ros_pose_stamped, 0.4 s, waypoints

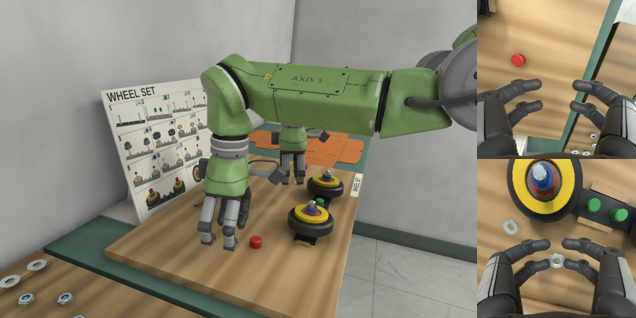R 412 -166 60, -6 -3 -100, -33 94 -1, 15, tips 18 -16 130, 18 15 130, -18 18 132, -18 -18 132. L 441 172 80, 0 0 -100, -16 99 0, 42, tips 18 29 131, 18 -29 131, -18 -29 130, -18 29 130. Base. Camera 246 611 387, 36 -87 -33, -92 -39 4
right_pose: {position: {x: 0.4116, y: -0.1657, z: 0.0602}, orientation: {x: 0.167, y: -0.985, z: 0.010, w: 0.032}}
right_gripper: {position: 0.0149}
right_thumb: {thumb_x: 0.0180, thumb_y: -0.0156, thumb_z: 0.1303}
right_index: {index_x: 0.0184, index_y: 0.0153, index_z: 0.1302}
right_middle: {middle_x: -0.0184, middle_y: 0.0181, middle_z: 0.1321}
right_ring: {ring_x: -0.0184, ring_y: -0.0183, ring_z: 0.1321}
left_pose: {position: {x: 0.4411, y: 0.1721, z: 0.0800}, orientation: {x: 0.082, y: -0.997, z: 0.000, w: 0.001}}
left_gripper: {position: 0.0421}
left_thumb: {thumb_x: 0.0183, thumb_y: 0.0294, thumb_z: 0.1305}
left_index: {index_x: 0.0184, index_y: -0.0286, index_z: 0.1308}
left_middle: {middle_x: -0.0184, middle_y: -0.0286, middle_z: 0.1301}
left_ring: {ring_x: -0.0184, ring_y: 0.0289, ring_z: 0.1303}
base: {forward: 0.0000, left: 0.0000, turn_left: 0.000}

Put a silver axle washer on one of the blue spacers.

right_pose: {position: {x: 0.3623, y: -0.0797, z: 0.0880}, orientation: {x: 0.167, y: -0.985, z: 0.006, w: 0.035}}
right_thumb: {thumb_x: 0.0180, thumb_y: -0.0155, thumb_z: 0.1303}
right_index: {index_x: 0.0184, index_y: 0.0155, index_z: 0.1303}
right_middle: {middle_x: -0.0184, middle_y: 0.0111, middle_z: 0.1281}
right_ring: {ring_x: -0.0184, ring_y: -0.0113, ring_z: 0.1281}
left_pose: {position: {x: 0.4414, y: 0.1719, z: 0.0799}, orientation: {x: 0.082, y: -0.997, z: -0.001, w: 0.001}}
left_gripper: {position: 0.0416}
left_thumb: {thumb_x: 0.0183, thumb_y: 0.0293, thumb_z: 0.1310}
left_index: {index_x: 0.0184, index_y: -0.0282, index_z: 0.1306}
left_middle: {middle_x: -0.0184, middle_y: -0.0287, middle_z: 0.1296}
left_ring: {ring_x: -0.0184, ring_y: 0.0289, ring_z: 0.1299}
